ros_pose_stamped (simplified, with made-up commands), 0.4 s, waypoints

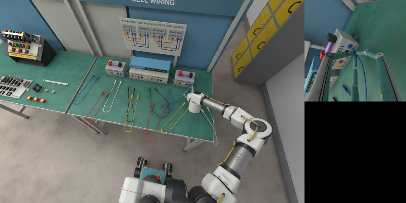R 807 -188 48, 84 3 -54, -54 -2 -84, 6, tips 0 -9 199, 9 4 199, -9 4 199. Base. Camera 125 5 987, 47 10 -88, 20 -98 0
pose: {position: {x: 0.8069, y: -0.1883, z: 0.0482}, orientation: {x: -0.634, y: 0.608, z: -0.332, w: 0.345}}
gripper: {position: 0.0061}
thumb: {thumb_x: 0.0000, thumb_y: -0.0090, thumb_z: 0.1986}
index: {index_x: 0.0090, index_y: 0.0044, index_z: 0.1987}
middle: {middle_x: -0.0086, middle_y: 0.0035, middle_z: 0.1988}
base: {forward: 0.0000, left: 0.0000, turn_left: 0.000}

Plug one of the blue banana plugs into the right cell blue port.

pose: {position: {x: 0.8161, y: -0.1887, z: 0.0487}, orientation: {x: -0.634, y: 0.607, z: -0.332, w: 0.346}}
gripper: {position: 0.0000}
thumb: {thumb_x: 0.0000, thumb_y: -0.0083, thumb_z: 0.1981}
index: {index_x: 0.0062, index_y: 0.0040, index_z: 0.1977}
middle: {middle_x: -0.0053, middle_y: 0.0029, middle_z: 0.1979}
base: {forward: 0.0000, left: 0.0006, turn_left: 0.000}
